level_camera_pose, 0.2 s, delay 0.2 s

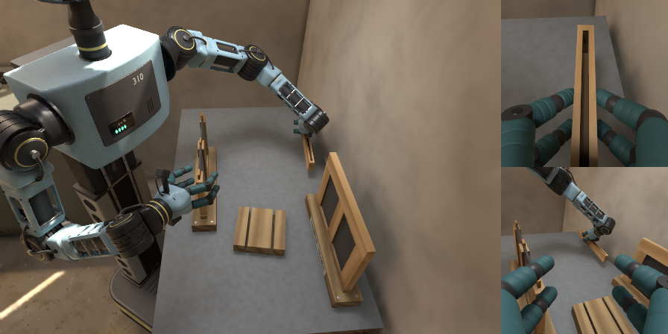R -105 555 501, 50 21 84, 86 -20 -46, 59, tips 19 -38 131, 19 38 131, -19 38 131, -19 -38 131. L 251 803 1029, 0 69 72, 100 0 0, 13, tips 19 15 130, 19 -14 130, -19 -15 130, -19 15 130. Base. Camera 880, 2 71 70, 100 -3 0
R474639375550521584586480454059t500500500i500500500m500500500r500500500 L563701507500569572600500500013t500500500i500500500m500500500r500500500 B500500500

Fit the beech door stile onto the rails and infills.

R473639376550521584586480454059 L562700508500570572600500500000t500474486i500538473m500538474r500462474 B468501583
